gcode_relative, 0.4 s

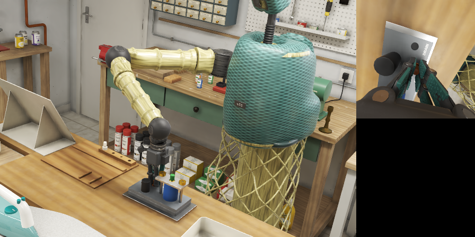R 680 -42 66, 0 0 -100, -99 -14 0, 10. Camera 1878 1053 1042, -70 -59 -39, -67 74 9

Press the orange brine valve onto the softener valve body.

G91 G1 X-0.2 Y-0.6 Z0.0 A0.0 B0.0 C0.0 S20.7
